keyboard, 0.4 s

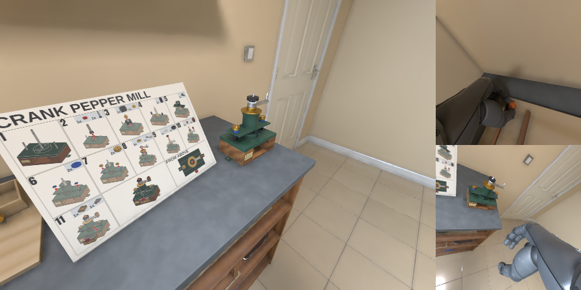R 321 59 186, 0 100 0, -1 0 100, 36, tips 15 21 124, 23 72 125, 6 72 126, -10 40 66, -21 39 60. L -917 335 77, 3 97 25, 100 0 -9, 0, tips 16 -40 123, 16 -66 125, 6 -43 73, -10 -40 65, -21 -39 59. Base. Head 0 17. Camera 363, 0 52 85, 100 0 0

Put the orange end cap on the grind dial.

R> x1 L> d1 r11 w1 thumb -1 4 1 index 0 -3 1 middle 0 0 -3 ring 0 0 -3 little 0 0 -2
